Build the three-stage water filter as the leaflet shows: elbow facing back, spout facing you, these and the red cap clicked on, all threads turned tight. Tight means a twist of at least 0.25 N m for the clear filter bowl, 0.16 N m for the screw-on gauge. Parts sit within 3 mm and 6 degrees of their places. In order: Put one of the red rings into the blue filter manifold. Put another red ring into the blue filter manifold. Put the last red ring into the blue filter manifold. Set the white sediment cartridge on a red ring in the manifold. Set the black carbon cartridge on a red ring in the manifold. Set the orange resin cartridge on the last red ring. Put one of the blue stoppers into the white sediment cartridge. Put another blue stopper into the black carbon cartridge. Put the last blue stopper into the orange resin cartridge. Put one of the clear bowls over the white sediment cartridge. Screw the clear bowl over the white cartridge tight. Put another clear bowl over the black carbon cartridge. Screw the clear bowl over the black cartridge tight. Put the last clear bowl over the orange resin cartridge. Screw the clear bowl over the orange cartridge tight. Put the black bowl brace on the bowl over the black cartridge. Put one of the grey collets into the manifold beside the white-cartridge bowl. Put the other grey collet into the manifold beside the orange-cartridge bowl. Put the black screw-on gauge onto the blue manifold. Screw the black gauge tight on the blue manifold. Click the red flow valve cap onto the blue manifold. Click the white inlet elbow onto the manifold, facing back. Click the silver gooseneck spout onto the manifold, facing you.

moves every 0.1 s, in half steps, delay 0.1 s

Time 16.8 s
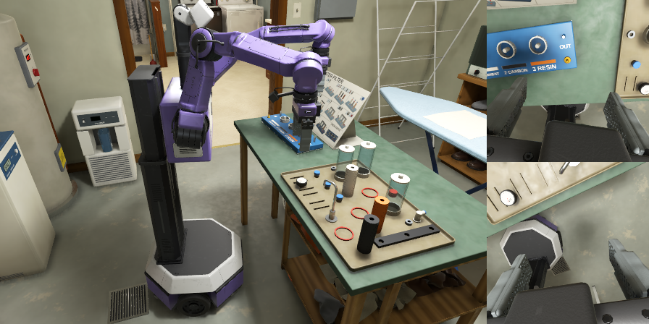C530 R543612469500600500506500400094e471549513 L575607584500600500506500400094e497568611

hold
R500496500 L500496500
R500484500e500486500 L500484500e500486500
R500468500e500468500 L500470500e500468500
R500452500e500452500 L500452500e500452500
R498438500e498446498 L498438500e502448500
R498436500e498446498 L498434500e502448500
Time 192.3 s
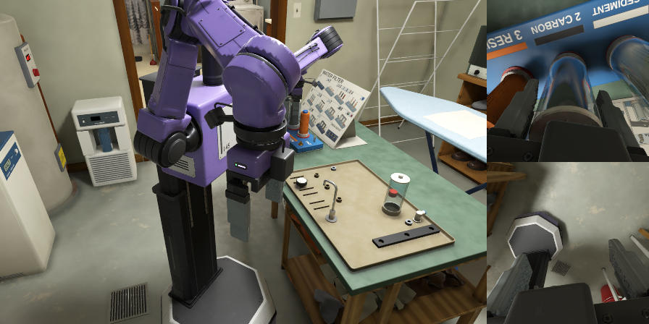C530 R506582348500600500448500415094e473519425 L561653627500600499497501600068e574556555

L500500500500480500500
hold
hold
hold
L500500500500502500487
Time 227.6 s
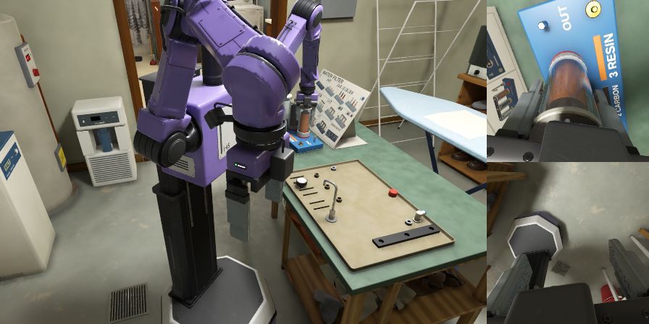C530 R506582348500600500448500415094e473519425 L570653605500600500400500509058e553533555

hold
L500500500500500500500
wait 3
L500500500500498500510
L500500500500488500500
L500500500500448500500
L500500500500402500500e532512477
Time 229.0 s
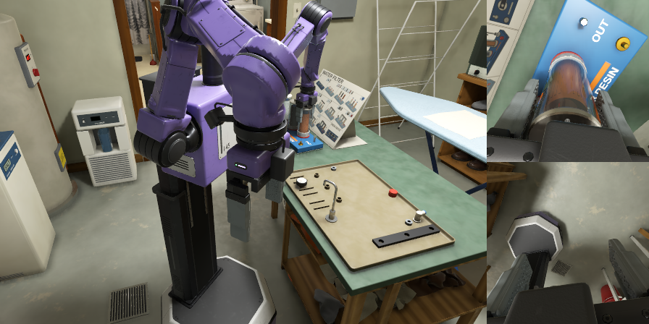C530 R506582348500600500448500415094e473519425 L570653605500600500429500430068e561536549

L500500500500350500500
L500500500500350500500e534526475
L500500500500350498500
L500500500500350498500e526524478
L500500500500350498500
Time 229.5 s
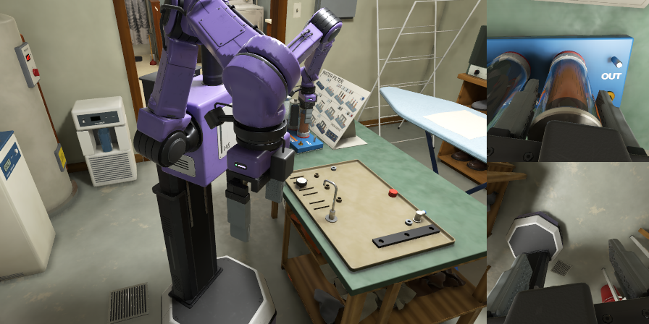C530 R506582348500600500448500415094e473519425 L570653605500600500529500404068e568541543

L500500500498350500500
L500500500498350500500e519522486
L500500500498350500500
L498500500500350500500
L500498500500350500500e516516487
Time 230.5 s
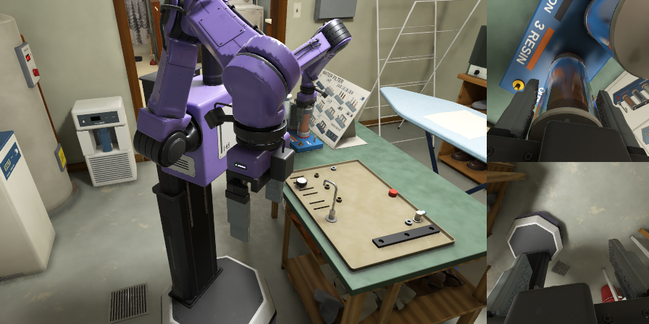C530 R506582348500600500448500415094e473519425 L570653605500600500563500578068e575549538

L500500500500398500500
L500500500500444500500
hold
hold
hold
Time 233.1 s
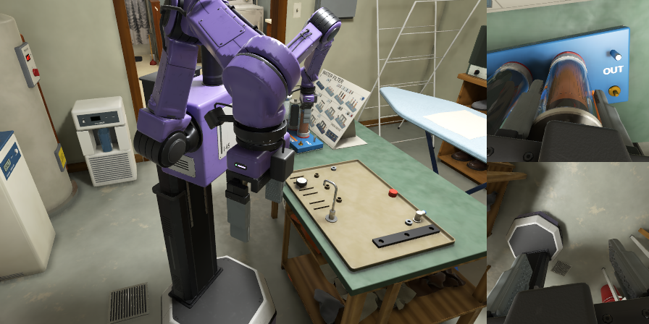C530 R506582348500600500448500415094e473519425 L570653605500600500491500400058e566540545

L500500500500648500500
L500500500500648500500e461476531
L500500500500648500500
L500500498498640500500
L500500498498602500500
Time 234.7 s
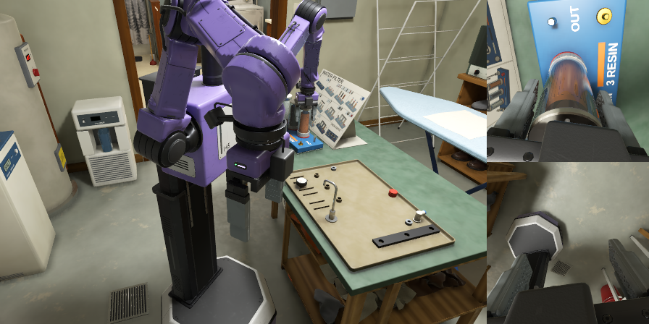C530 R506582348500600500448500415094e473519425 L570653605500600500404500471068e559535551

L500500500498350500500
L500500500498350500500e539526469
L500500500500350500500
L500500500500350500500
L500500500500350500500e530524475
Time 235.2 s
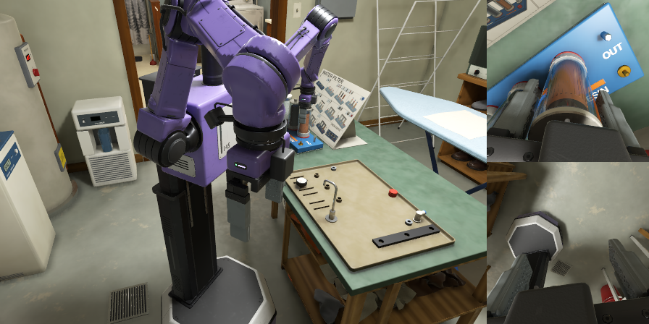C530 R506582348500600500448500415094e473519425 L570653605500600500470500404068e565539546

L500500500500350500500
L500500500500350500500
L500500500500348498500e523522483
L500500500500348498500
L500500500500348500500
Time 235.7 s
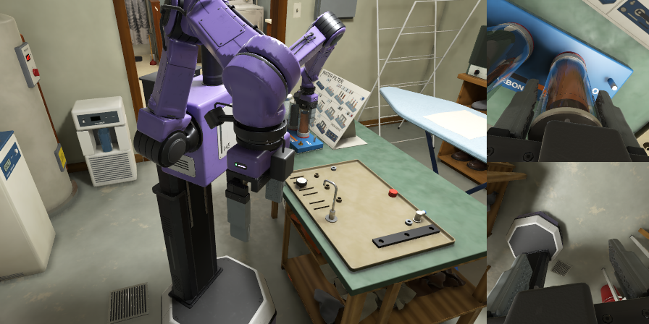C530 R506582348500600500448500415094e473519425 L570653605500600500578500438068e572545541

L500500500498350500500e516520487
L500500500498350500500
L498500500500350498500
L498498500500350500500e512514489
L500498500500348500500
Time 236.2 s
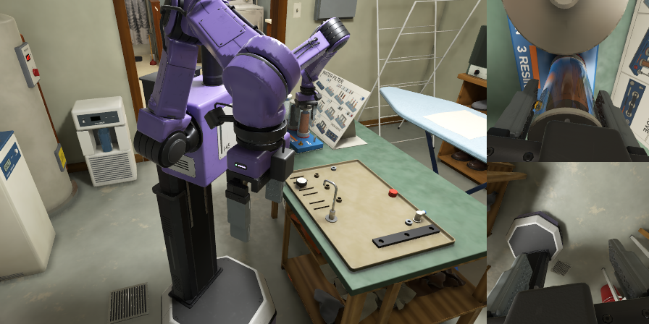C530 R506582348500600500448500415094e473519425 L570654605500600500595500530068e574548539

L500500500500348500500
L500500500500348500500e509512492
L500500500500350500500
L500500500500350500500e509514492
L500500500500358500500
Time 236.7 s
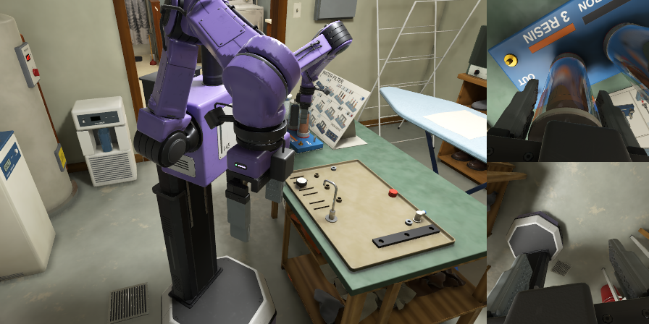C530 R506582348500600500448500415094e473519425 L570653605500600500517500599068e576550537

L500500498500398500500
L500500500500444500500
hold
hold
hold
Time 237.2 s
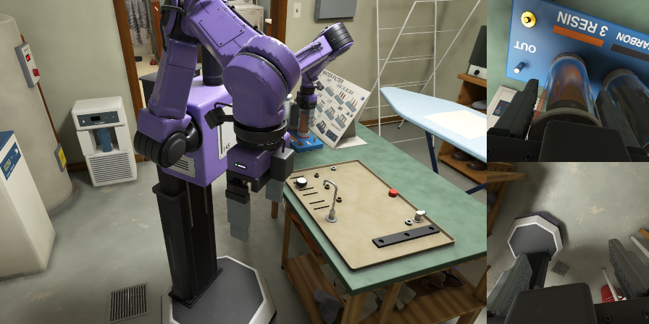C530 R506582348500600500448500415094e473519425 L570654605500600500452500588068e576551536

hold
L500500500500502500487
L500500500500512500500
L500500500500550500500e502500500
L500500500500594500500
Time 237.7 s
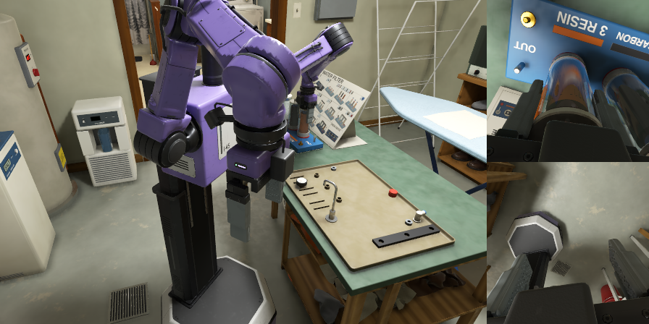C530 R506582348500600500448500415094e473519425 L570654605500600500460500591058e576551537

L500500500500628500497e496494503
L500500500500642500500
L500500500500644500500e493492506
L500500500500646500500
L500500500500646500500e493490506
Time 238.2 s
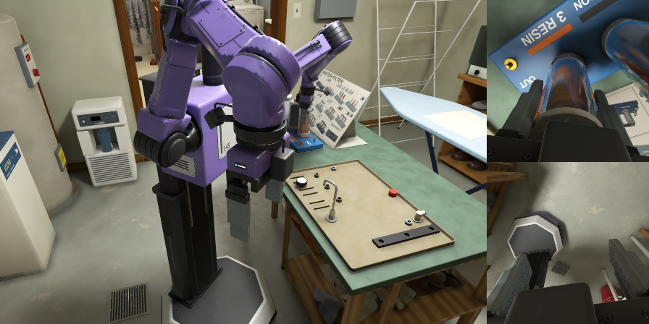C530 R506582348500600500448500415094e473519425 L570654605500600500544500590058e576550537

L500500500500646500500
L500500500500646498500e491490508
L500500500500646498500
L500500500500646500500
L500500500500646500500e486484513
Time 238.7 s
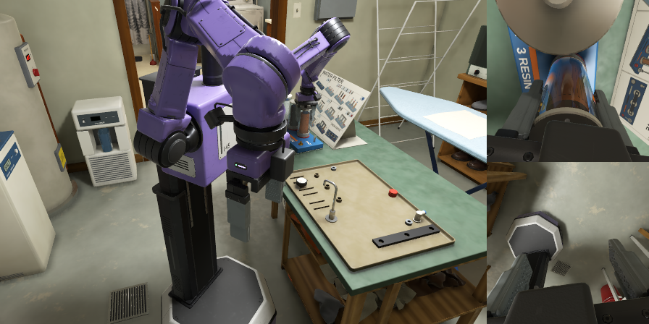C530 R506582348500600500448500415094e473519425 L570654605500600500600500506058e574548539

L500500500500646500500
L500500500500646500500e484484513
L500500500500646500500
L500500500500646500500e481482516
L500500500500646500500
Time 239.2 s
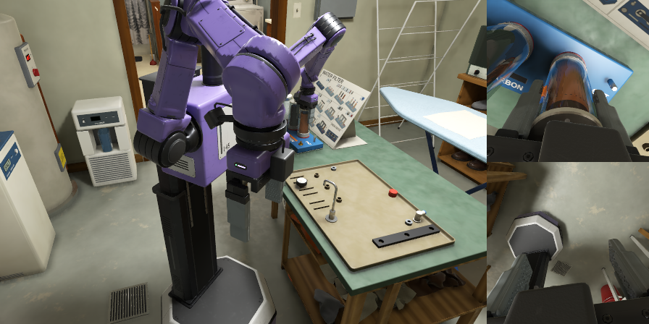C530 R506582348500600500448500415094e473519425 L570654605500600500546500411058e570543543

L500500500500648500500e478480521
L500500500500648500500
L500500500500642500500
L500500500500618500500e476482521
L500500500500592500500
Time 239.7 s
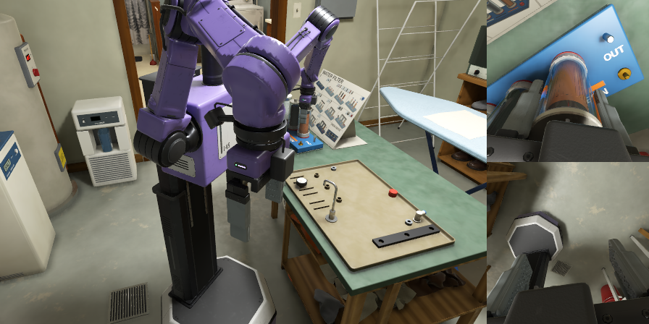C530 R506582348500600500448500415094e473519425 L570654605500600500455500411058e565539546

L500500500500564500500
L500500500500546500500
L500500500500530500500
hold
hold
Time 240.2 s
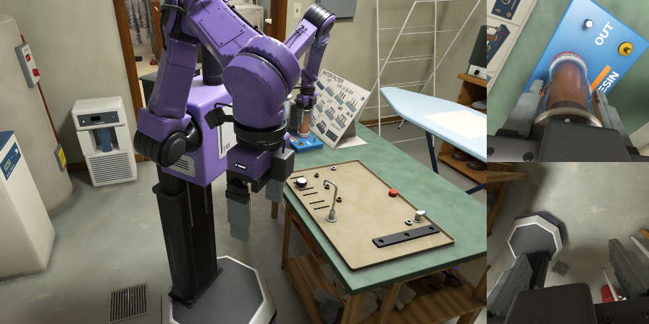C530 R506582348500600500448500415094e473519425 L570654605500600500426500433058e562537549

hold
hold
L498498500500510500510
L500498500500508500500
hold
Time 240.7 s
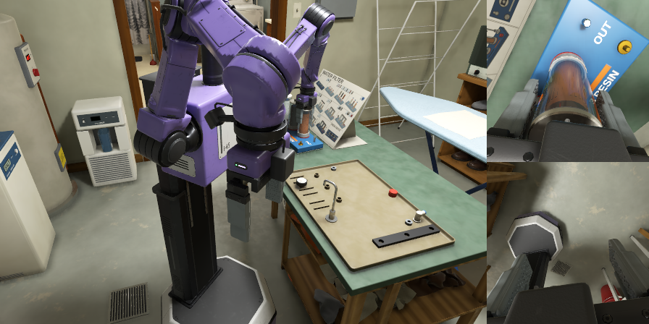C530 R506582348500600500448500415094e473519425 L570654605500600500424500435068e562537549

L500500500
L500478500
L500440500e490478461
L500400500e481464441
L500374498e473460430
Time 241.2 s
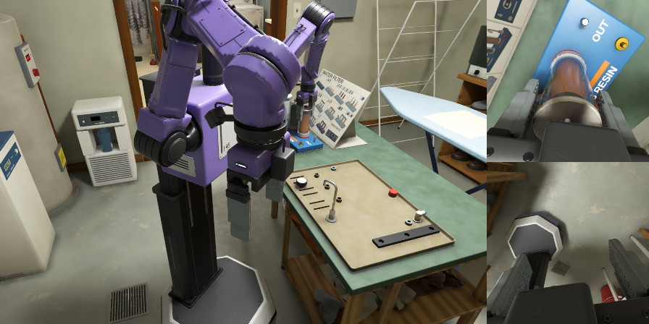C530 R507582348500600500448500415094e473519425 L570649606500600500423500436068e561536547

L503370493500498500500e469460431
L510380488e470468435
L525414472498492500500e483480440
L545458452498486500500
L563498430498478500500
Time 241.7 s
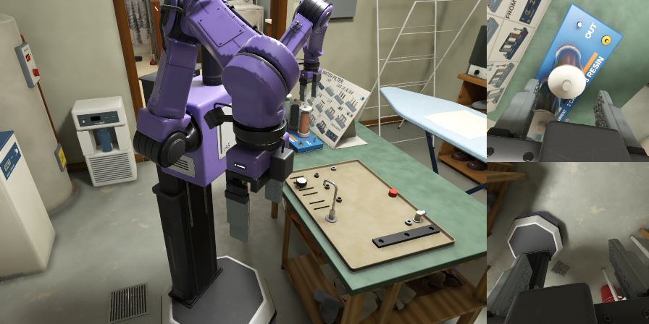C530 R506582348500600500448500415094e473519425 L573625601501600500425501433068e556528531

L574524415500476500500
L578536406500474500500e521520434
L577538400500474500500e521524434
L574540397498474500500e519526433
L574540393498474500500e515526434
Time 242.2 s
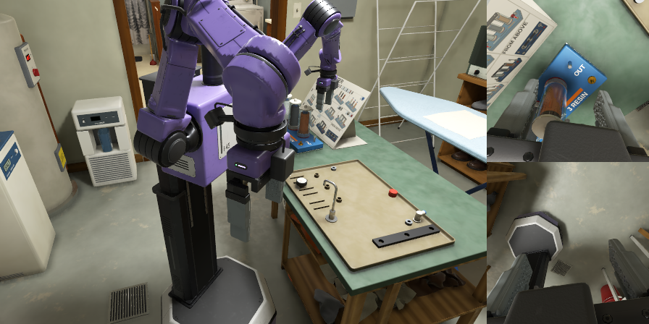C530 R506582348500600500448500415094e473519425 L589631582500600500439501421068e560532517

L573540391498474500500e511526434
L572540387500474498500e507528435
L570540383500474498500e503528436
L567540380500474498500e501530436
L564538376498474500500e499532437
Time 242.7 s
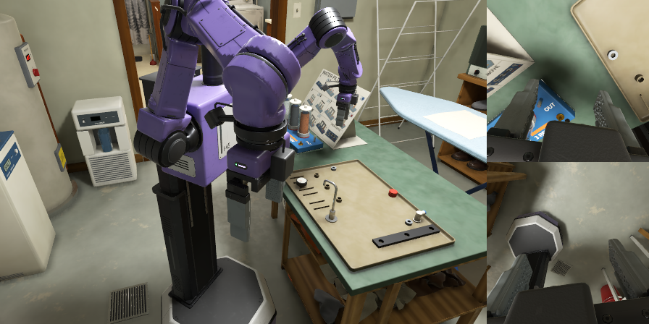C530 R506582348500600500448500415094e473519425 L603639561500600501453501412068e561537506

L561538373498474500500e497534439
L559540371498474498500e494536440
L554540368500474498500e492536442
L551540365500474498500e490538445
L549538363500474500500e492526461
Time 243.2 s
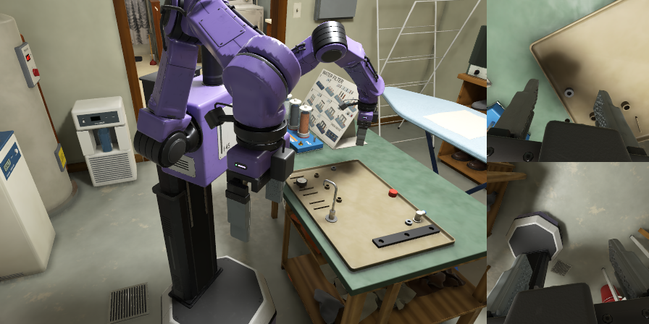C530 R506582348500600500448500415094e473519425 L615647535500600501471501404068e561544492

L544540360498474500500e498516480
L542538358498474498500e502510491
L538540357498474498500e505510495
L533538356498474498500e509518492
L529538355498474498500e510524490
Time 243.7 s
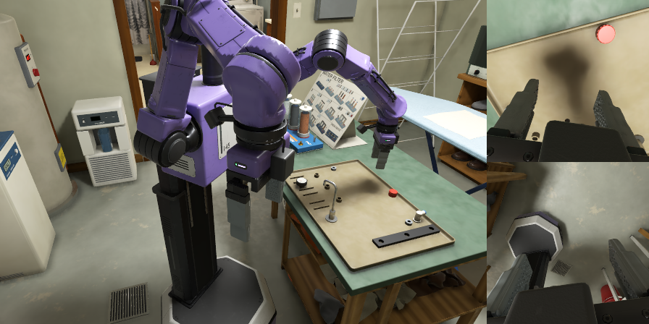C530 R506582348500600500448500415094e473519425 L624655506500600501489501401068e560549487

L524538352500474498500e511532485
L518538353500474498500e513538483
L514538352500474498500e515544483
L510538353498474498500e517550482
L506538352498472500500e514560479
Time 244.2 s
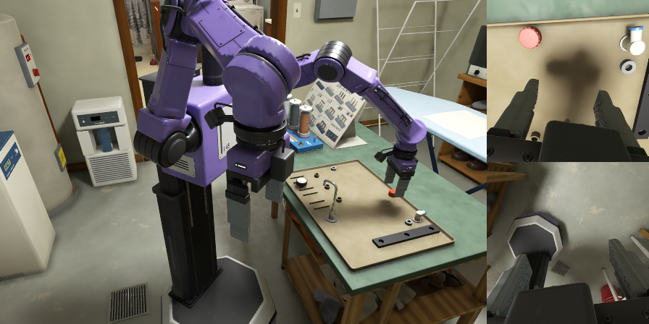C530 R506582348500600500448500415094e473519425 L628664472500600501510501401068e563558483

L500538355498474500500e514566477
L495538360498474500500e512572477
L493534377498478498500e510568481
L494526401500482498500e503560485
L494516434500488498500
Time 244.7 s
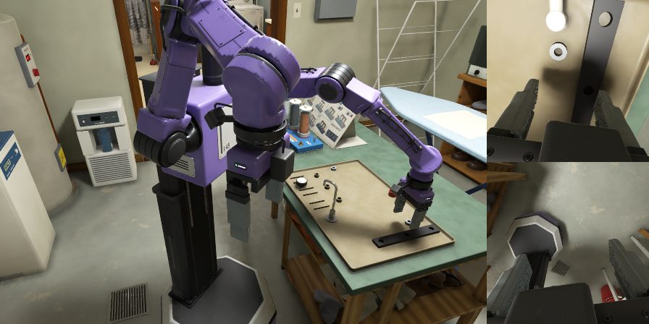C530 R506582348500600500448500415094e473519425 L628671446499600500526501403068e565570479

L497508466
L499504486
hold
hold
hold
L502522502500500500482
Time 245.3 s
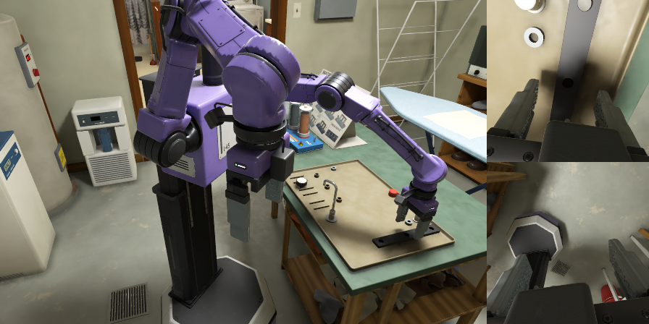C530 R506582348500600500448500415094e473519425 L627673440500600500530500405068e565576477

L502542502
L502552502
L502544502
L500528502
hold
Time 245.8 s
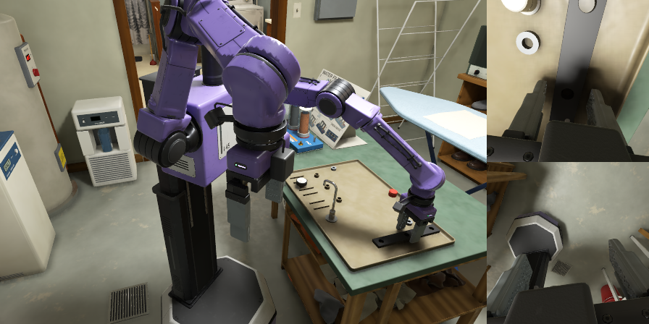C530 R507582348500600500448500415094e473519425 L628680440500600501530501405050e567582478

hold
hold
hold
L500500500500500500460
L500500500500500500460
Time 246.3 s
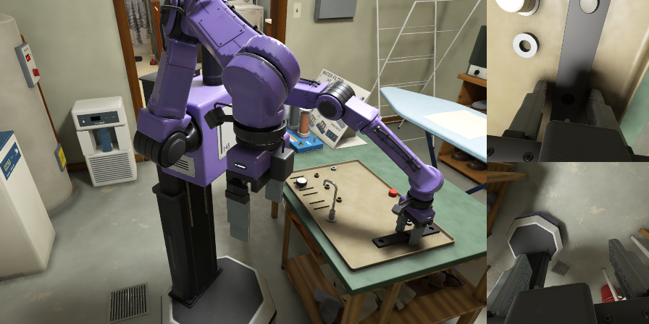C530 R506582348500600500448500415094e473519425 L628681440500600500530500405050e567582478

L500500500500500500462
hold
L500494500
L501460504500498500500
L502422510
L504394528500494500500
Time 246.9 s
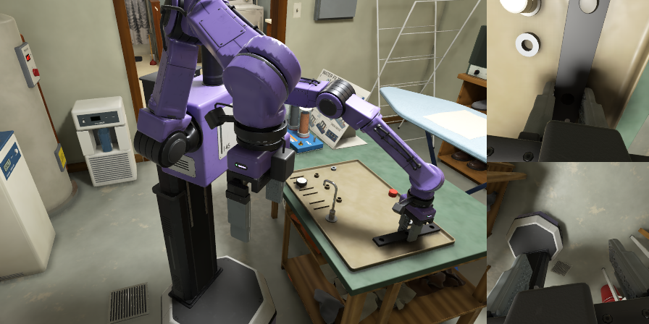C530 R507582348500600500448500415094e473519425 L628676441500600500530500405031e566578478

L502388551500488500500
L504406585500480500500
L506432615500474502500
L504454636500470502500
L502466645500470502500e495430544
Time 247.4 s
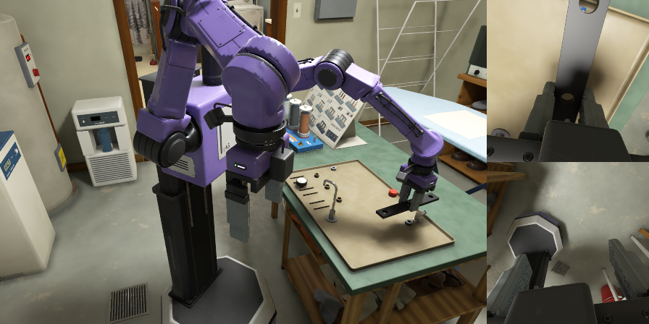C530 R506582348500600500448500415094e473519425 L629659458501600500543500410031e564557484

L494468646500468502500
L490468647500468502500
L486468646502468502500
L482470647502468500500
L476470648502468500500
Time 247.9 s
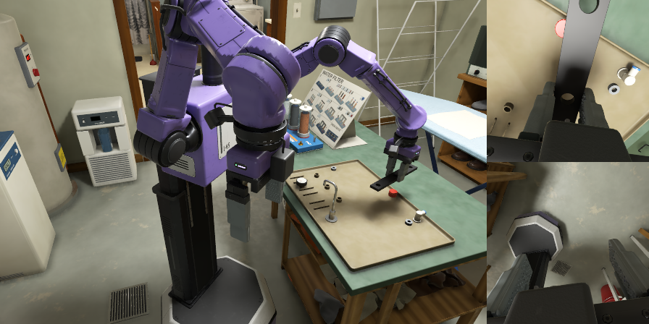C530 R506582348500600500448500415094e473519425 L628653485500600500561500420031e563547492

L472470647500468500500
L467470646500468502500
L465470644500468502500
L461470643500468502500
L456470640502468502500
